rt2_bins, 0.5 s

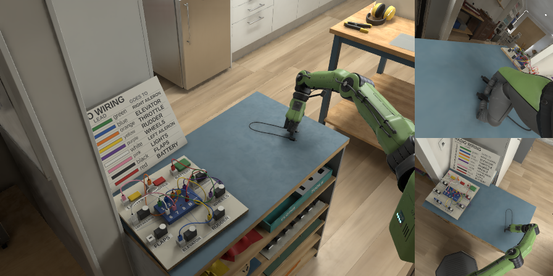R 311 -630 876, 12 2 -99, 39 92 6, 7, tips 18 31 106, 18 63 108, 6 43 74, -10 40 66. Base. Camera 574 625 1941, 6 -75 -66, -100 -4 -4

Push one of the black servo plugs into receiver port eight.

0 128 128 128 128 128 128 255 128 131 127 129 123 128 128 128 128 128 128 128 128 128 128
